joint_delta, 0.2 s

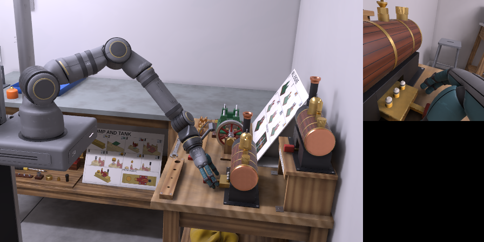R joints -41 66 -33 86 136 -29 -9, 617 20 19, 62 0 -78, -1 -100 0, 68, tips 13 -1 104, 20 79 105, 6 80 105. Torso joints 584. Base. Camera 654 -1158 636, -12 93 -34, 99 14 4

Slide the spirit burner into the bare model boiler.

R495497500508500497505501t500500500i500500500m500500500 B500500500
